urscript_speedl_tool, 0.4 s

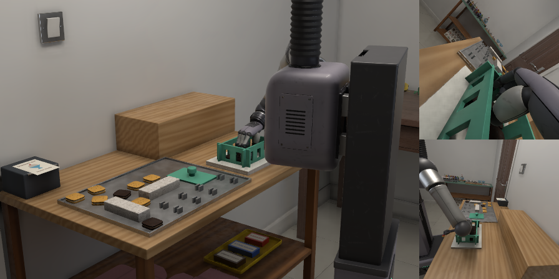R 109 586 1707, -23 93 -29, -58 -37 -73, 18, tips 12 18 104, 12 60 105, 5 37 62, -8 34 56. Base. Camera 1421, 0 30 95, 100 1 0

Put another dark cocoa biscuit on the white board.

speedl(in_tool([0.000, 0.002, 0.000, 0.00, 0.00, 0.00]), a=5)
rq_move(206)
set_thumb([0.000, 0.007, 0.000])
set_index([0.002, -0.001, -0.001])
set_middle([0.000, 0.000, 0.002])
set_ring([0.000, -0.002, 0.000])
set_base([0.000, 0.000, 0.000])
